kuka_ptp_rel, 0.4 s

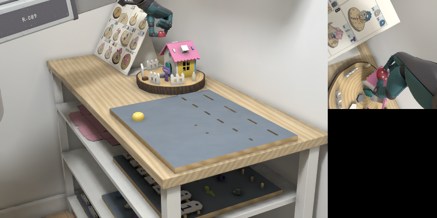R joints -17 98 144 -12 -61 -3, 751 188 164, 5 -23 -97, 95 31 -2, 12, tips 17 25 104, 17 70 105, 7 33 70, -8 29 64, -17 31 56. Torso joints 583. Base. Camera 16 -1266 505, 42 83 -36, 89 -46 -3

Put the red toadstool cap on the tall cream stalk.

PTP_REL {A1 -2.16, A2 -3.25, A3 51.3, A4 -5.39, A5 1.34, A6 8.34}
GRIP(0.0)
